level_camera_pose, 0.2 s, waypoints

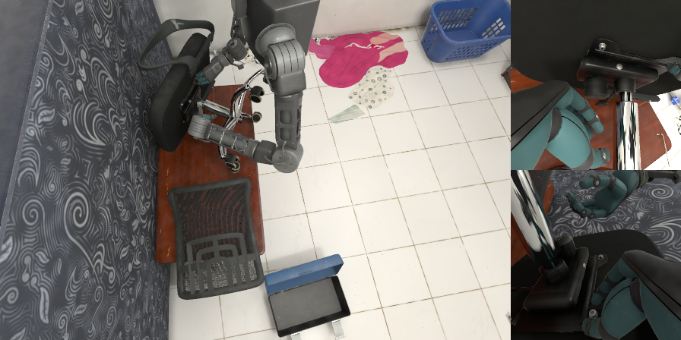R -248 1150 861, -77 62 14, -33 -20 -92, 10, tips 15 29 124, 15 65 126, 6 43 74, -10 40 66. L -190 1173 676, 53 62 58, 82 -55 -17, 22, tips 15 -29 124, 21 -66 126, 4 -66 125, -12 -66 122. Base. Camera 1839, 1 94 34, 100 -1 0
R438788465423562514467480408010t500500500i500500500m500500500r500500500 L453793419553562558582445483022t500500500i500500500m500500500r500500500 B500500500

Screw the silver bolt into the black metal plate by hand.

R438788465432563539463517409010 L452793419m500500499r500501500
